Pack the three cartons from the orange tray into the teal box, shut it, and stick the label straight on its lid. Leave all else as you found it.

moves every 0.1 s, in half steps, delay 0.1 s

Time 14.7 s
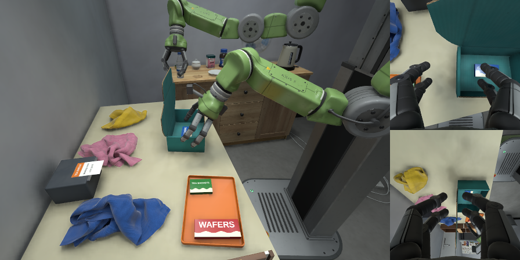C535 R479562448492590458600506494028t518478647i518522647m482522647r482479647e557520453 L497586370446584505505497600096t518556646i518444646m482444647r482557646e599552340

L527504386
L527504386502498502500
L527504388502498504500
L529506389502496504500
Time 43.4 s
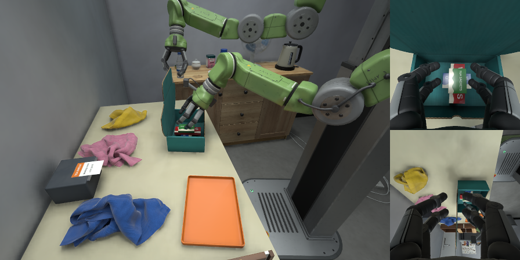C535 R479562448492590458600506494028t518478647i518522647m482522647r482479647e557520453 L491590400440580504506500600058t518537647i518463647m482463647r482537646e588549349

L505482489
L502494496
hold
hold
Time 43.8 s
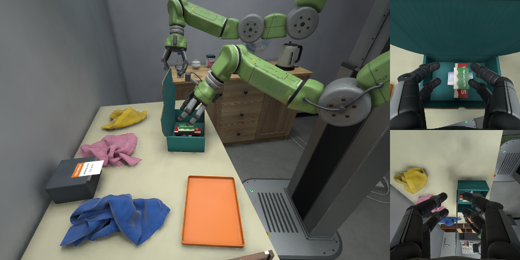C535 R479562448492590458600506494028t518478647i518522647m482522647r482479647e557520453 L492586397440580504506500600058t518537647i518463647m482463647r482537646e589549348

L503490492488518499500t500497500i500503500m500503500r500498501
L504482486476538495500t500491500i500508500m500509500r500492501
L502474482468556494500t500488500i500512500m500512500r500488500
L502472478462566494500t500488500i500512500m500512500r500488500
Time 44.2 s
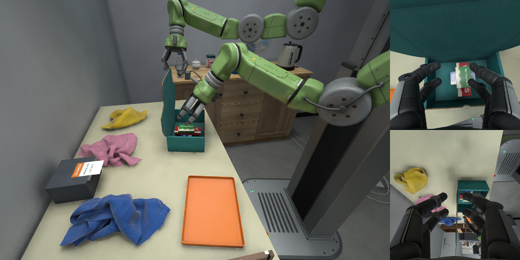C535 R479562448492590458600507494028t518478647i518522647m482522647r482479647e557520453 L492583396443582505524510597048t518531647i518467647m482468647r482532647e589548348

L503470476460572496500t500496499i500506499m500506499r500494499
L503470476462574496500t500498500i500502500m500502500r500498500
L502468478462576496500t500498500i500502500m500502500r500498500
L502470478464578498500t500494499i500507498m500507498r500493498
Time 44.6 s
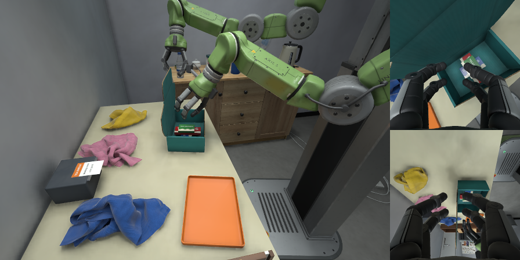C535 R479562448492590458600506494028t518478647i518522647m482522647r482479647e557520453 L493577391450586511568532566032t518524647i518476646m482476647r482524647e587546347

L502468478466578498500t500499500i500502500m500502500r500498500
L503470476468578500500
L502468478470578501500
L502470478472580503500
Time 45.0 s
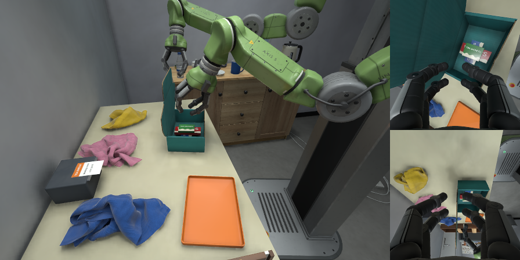C535 R479562448492590458600507494028t518478647i518522647m482522647r482479647e557520453 L493571387457589516590541511027t518522646i518479646m482479646r482521646e584545347

L502468478473580503500
L503470476475580505500
L501472476477580505500
L501474476477582505500
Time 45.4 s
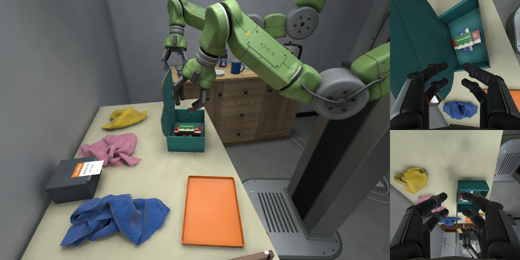C535 R479562448492590458600507494028t518478647i518522647m482522647r482479647e557520453 L494566383464591520582541459028t518522647i518478646m482479647r482522647e581543347

L497476477479582508500
L492480479483582510500
L490484479485580510500
L487486476485580510500
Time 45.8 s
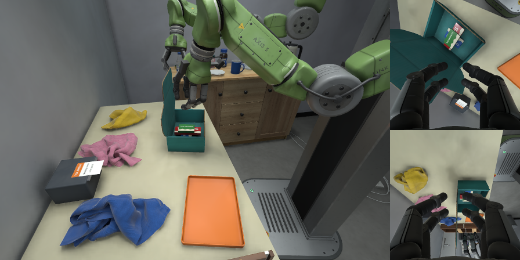C535 R479562448492590458600507494028t518478647i518522647m482522647r482479647e557520453 L492561378474593527534535413028t518522647i518478646m482479647r482522647e574540346

L483490476487582513500
L480494478490582515500
L478500479492582515500
L474502479492582515500
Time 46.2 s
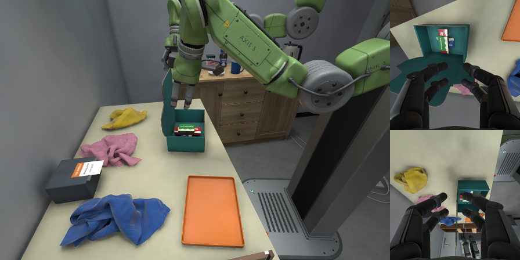C535 R479562448492590458600507494028t518478647i518522647m482522647r482479647e557520453 L489559374481593531484528405028t518522647i518478646m482478647r482522647e568538345

L472502477494582517500
L472502477498582520500
L472504477500582520500
L472504477500582522500
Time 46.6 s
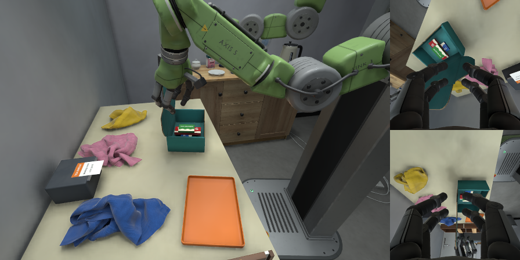C535 R479562448492590458600507494028t518478647i518522647m482522647r482479647e557520453 L484560370490593536430519431028t518522647i518478646m482478647r482522647e559536343

L472504479502580522500
L472502479503578523500
L478502481504564521500
L485500486504546515500
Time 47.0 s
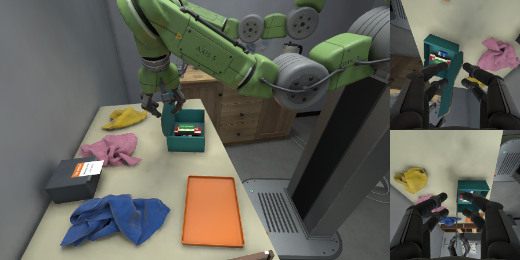C535 R479562448492591458600507494028t518478647i518522647m482522647r482479647e557520453 L477561365500591541401505488028t518522647i518478646m482478647r482522647e548532339

L493500493503526508500
L498498496501512506500
hold
hold
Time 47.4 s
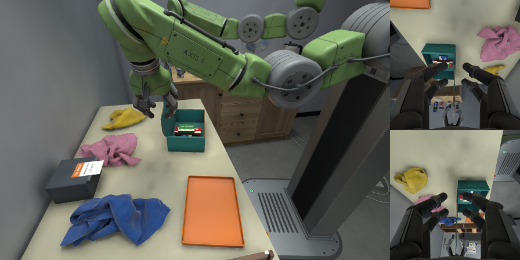C535 R479562448492591458600507494028t518478647i518522647m482522647r482479647e557520453 L475562364502590543400500505028t518522647i518478646m482478647r482522647e546531339

hold
R502506482498500498500t500503500i500497500m500497500r500503500 L501512506500502500500t500497500i500503500m500503500r500497500
R502516464499500494500t500505500i500495500m500495500r500506500 L503526512t500495500i500505500m500505500r500495500
R500536448499500492500t500505500i500495500m500495500 L502542520t500495500
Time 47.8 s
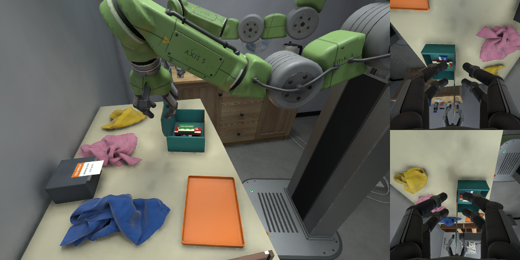C535 R479562447492590458600506494027t518479647i518522647m482522647r482479647e557520452 L475562364502590543400499506027t518521647i518479647m482479647r482521647e547532339

R500550446501500492500t500505500i500495500m500494500r500506500 L503550523t500495500i500505500m500505500r500495500
R501550456t500505500i500495500m500494500r500506500 L504544521t500495500i500505500m500505500r500495500
R501536474t500505500i500495500m500494500r500506500 L503528512t500495500i500505500m500505500r500495500
R503520490t500505500i500494500m500494500r500506500 L503512506500500502500t500495500i500505500m500505500r500495500
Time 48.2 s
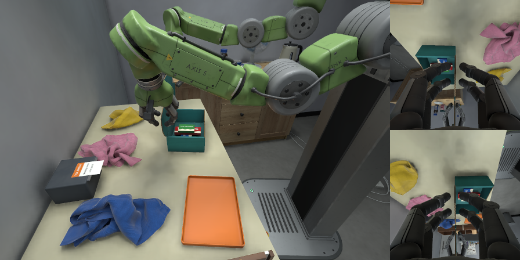C535 R479571437497591458600501494014t518486647i518515647m482515647r482486647e556524448 L475572369502590543400500506014t518514647i518485647m482485647r482515647e548536341

Rt500505500i500494500m500494500r500506500 Lt500495500i500505500m500505500r500495500
Rt500505500i500494500m500494500r500506500 Lt500495500i500505500m500505500r500495500
R502498500t500505500i500494500m500494500 Lt500495500i500505500m500505500r500495500
Rt500504498i500494497m500493497r500508496 Lt500498500i500505500m500505500r500495500
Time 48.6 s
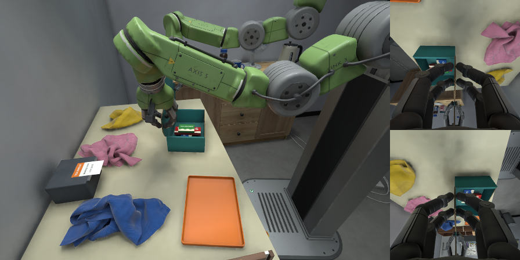C535 R479574436497591458600501494001t518492647i518509647m482508648r482492648e557525448 L475574370502591542400499506001t518508647i518491647m482491647r482509647e549537341

Rt500512493i500482490m500481489r500519489 Lt500496498i500507497m500507497r500493497
Rt500519488i500472482m500471481r500530481 Lt500487493i500519490m500518490r500482490
R502498500500502500500t500520488i500470481m500469480r500532480 L502500500500498500500t500480488i500528482m500528482r500472482
R506498499500512500500r500531480 L506498501500490500500t500478487i500530481m500530481r500470481
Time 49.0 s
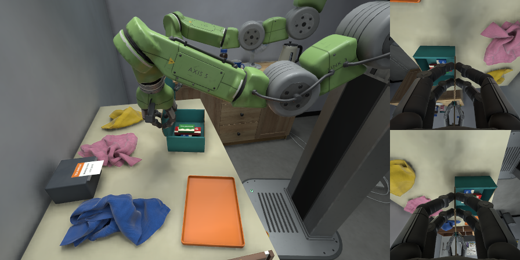C535 R479574436497591458600501494000t518494646i518507646m482507646r482494646e557525448 L475574370502591542400499506000t518507647i518493647m482493647r482507647e549537341

R512498499500524502500 L512498499500478500500
R519498496500536502500 L520498500500464502500t500480488r500471482
R523496495500544502500i500471482 L524498501500454502500
R525498493500548504500 L526498503502450504500
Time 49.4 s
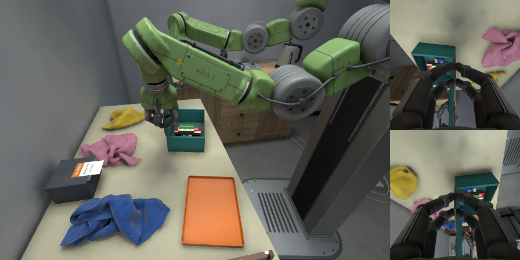C535 R480574435490591459598502479000t518494646i518506646m482507646r482494646e562529447 L477574370495591542400498492000t518506646i518493646m482494646r482506646e554540341

R523500493497548506500 L524500505502450504500
R521500490497548506500 L521502506503452506500
R521502488497548506500 L521502508503452506500
R521502488495548506500 L521502510505452507500
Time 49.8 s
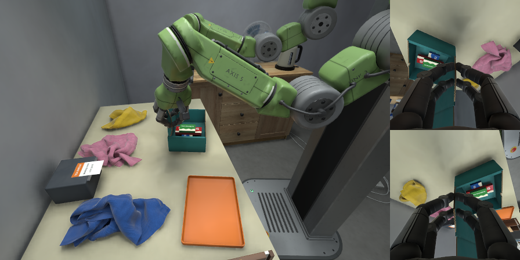C535 R484574434473590465585504447000t518494646i518506646m482507646r482494646e575536444 L481574370478590538410496457000t518506646i518494646m482494646r482506646e566547342

R520502486495548508500 L521502510505452507500
R518502486495550508500 L521502512505452507500
R518502484495548508500 L521502512505452507500
R516502484493548507500e549508489 L519502514507452507500
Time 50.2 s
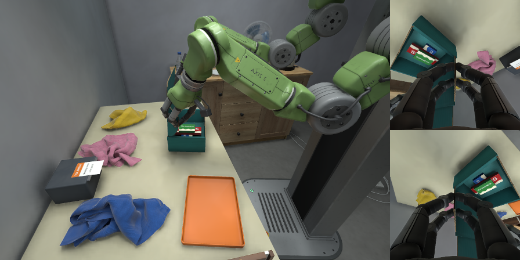C535 R488575432458587475561507421000t518494646i518506646m482507646r482494646e587542440 L484575372462587530430493429000t518506646i518494646m482494646r482506646e578551343

R514504483493548507500 L516504516507452507500
R514504481493550507500 L514504516507452507500
R512504481491548507500 L514504516509452507500
R510502481491548507500 L514504518509452507500
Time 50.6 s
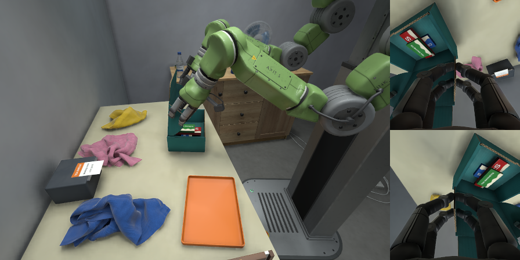C535 R490576429447584490526505404000t518494646i518506646m482507646r482494646e599544439 L488575375448584516463495407000t518506646i518494646m482494646r482506646e588553344

R510504481491548509500 L512504517509454507500
R514506483490544515500 L514508516511458513500
R518510486492536521500 L519512514510464519500
R521516488495526528500 L523516509509474527500
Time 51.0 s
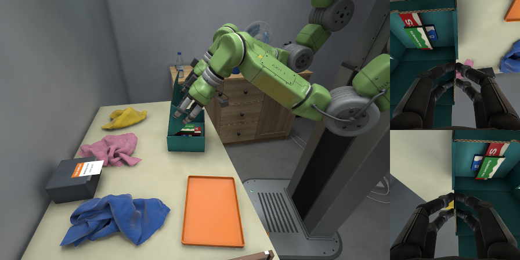C535 R492577426440580502498501400000t518494646i518506646m482507646r482494646e603545439 L489576378440580505491499400000t518506646i518494646m482494646r482506646e592553344

R525520493496516534500 L526520503508486533500
R525524497500506538500 L526524499506496537500
R524524501502498538500 L525526497502500538500
R522526502504496537500 L523528495500504538500
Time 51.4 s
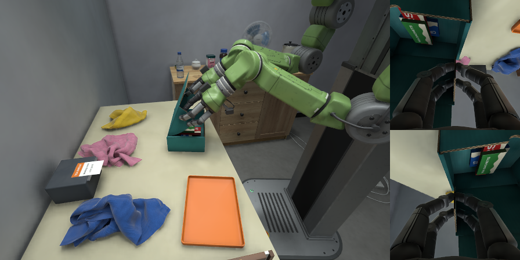C535 R496581424422562509486497401000t518494646i518506646m482507646r482494646e619548445 L494580379422563500503504400000t518506646i518494646m482493646r482506646e607555335

R520526502504494537500 L521530494498506538500
R518528504506494537500 L517530494498506538500
R516528504506494535500 L515530494498506534500
R512522501503496528500 L511526495497506528500
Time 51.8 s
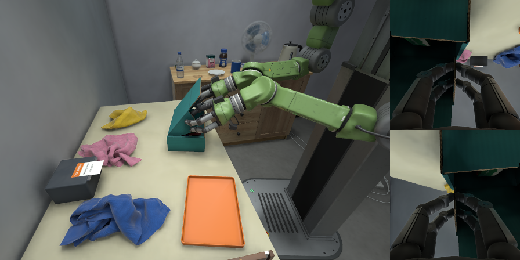C535 R500586425409540507491498400000t518494646i518506646m482507646r482495646e628549449 L497585378408540503498503400000t518506646i518494646m482493646r482506646e615554328

R508516499502498518500 L508518497498504520500
R502506498501498510500 L504510498
R500502500 L502504498
hold
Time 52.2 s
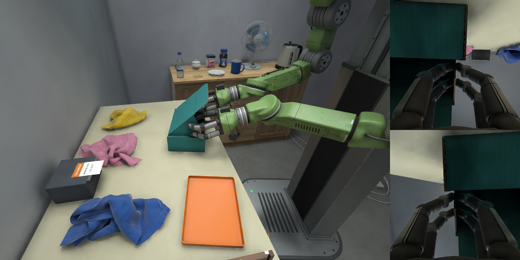C535 R501588425405530506494499400000t518494646i518506646m482507646r482494646e629550450 L499588378405530505495501400000t518506646i518494646m482494646r482506646e616554326

hold
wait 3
R498498500
hold
hold
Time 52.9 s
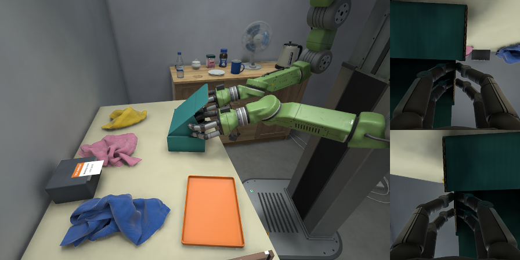C535 R501588425405530506494499400000t518494646i518506646m482507646r482495646e629550450 L499588378405530505496501400000t518506646i518494646m482493646r482506646e616554326

Ri500472483m500469480r500530481
R502498500
Lt500489495i500515493m500516492r500485493
Lt500499500i500501500m500501500r500499500
Lt500501500i500499500m500499500r500501500
Lt500501500i500499500m500499500r500501500
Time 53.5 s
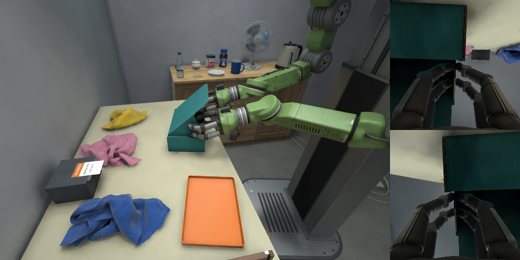C535 R501588425405530506494499400000t518494646i518506646m482507646r482495646e629550450 L499588378405530505496501400000t518507647i518492647m482492647r482507647e616554326

Lt500501499i500498499m500499499r500501499
Lt500502499i500498499m500498499r500502499
Lt500509499i500492500m500491499r500510499
Lt500513500i500490501m500489500r500512500
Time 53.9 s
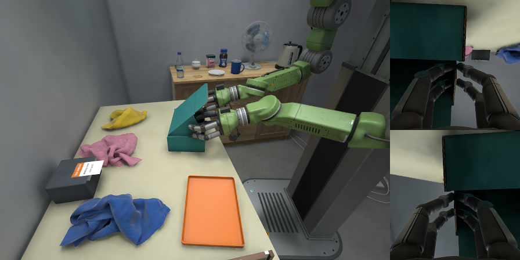C535 R501588425405530506494499400000t518494646i518506646m482507646r482494646e629550450 L499588378405530505496501400004t518510646i518490646m482490646r482509646e616554326

Lt500509501i500491501m500492501r500509501
Lt500503501m500496501
L502498500
hold
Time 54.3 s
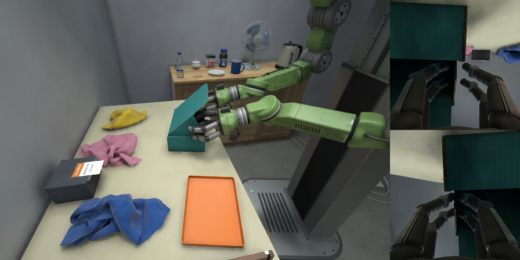C535 R501588425405530506494499400000t518494646i518506646m482507646r482494646e629550450 L499588378405530505496501400024t518521647i518481647m482481647r482520647e616554326

hold
L502498498
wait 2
L510498499
L524498499
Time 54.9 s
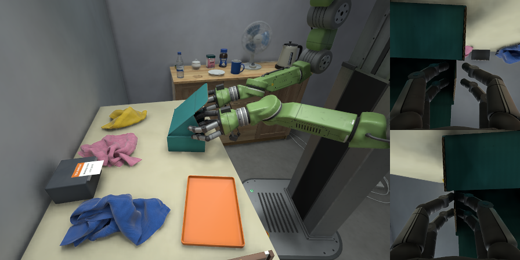C535 R501588425405530506494499400000t518494646i518506646m482507646r482494646e629550450 L499588378405530505496501400024t518520647i518480647m482481647r482520647e616554326

L540496499
L551494498
L557490498
L560484501500500496500
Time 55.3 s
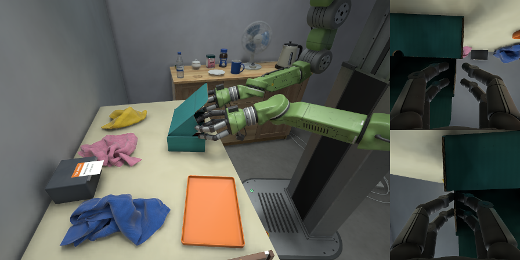C535 R501588425405530506494499400000t518494646i518506646m482507646r482494646e629550450 L508587377405530505496501400024t518520647i518480647m482481647r482520647e619552318

L557466510500500486500
L552442522497500472500
L547426533496500461500
L544420541497502455500
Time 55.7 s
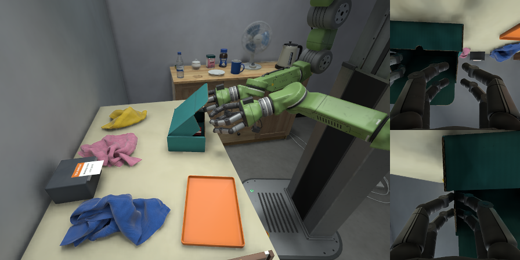C535 R501588425405530506494499400000t518494646i518506646m482507646r482494646e629550450 L518580379408539504496501400024t518520647i518480647m482481647r482520647e617550312

L529424546497502453500
L507428549497502453500
L480434552497502455500
L462442554497502457500
